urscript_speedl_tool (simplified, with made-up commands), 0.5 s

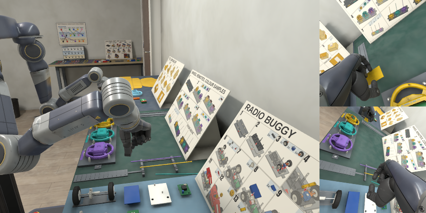R -87 349 565, 0 100 0, 18 0 98, 5, tips 17 32 106, 18 61 108, 6 44 74, -10 40 66, -22 39 60. L -201 419 1081, 4 100 0, -98 4 -20, 15, tips 17 -25 106, 17 -68 107, 6 -43 67, -10 -41 60, -21 -40 54. Base. Camera 473, -1 34 94, 100 2 0

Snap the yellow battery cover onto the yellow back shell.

right: speedl(in_tool([0.001, 0.000, 0.000, 0.00, 0.00, 0.00]), a=5)
right: rq_move(242)
right: set_thumb([0.000, 0.000, 0.000])
right: set_index([0.000, 0.000, 0.000])
right: set_middle([0.000, 0.000, 0.000])
right: set_ring([0.000, 0.000, 0.000])
right: set_little([0.000, 0.000, 0.000])
left: speedl(in_tool([0.012, 0.062, -0.002, 0.01, 0.00, -0.02]), a=5)
left: rq_move(254)
left: set_thumb([0.000, 0.000, 0.000])
left: set_index([0.000, 0.000, 0.000])
left: set_middle([0.000, 0.000, 0.000])
left: set_ring([0.000, 0.000, 0.000])
left: set_little([0.000, 0.000, 0.000])
set_base([0.000, 0.000, 0.000])
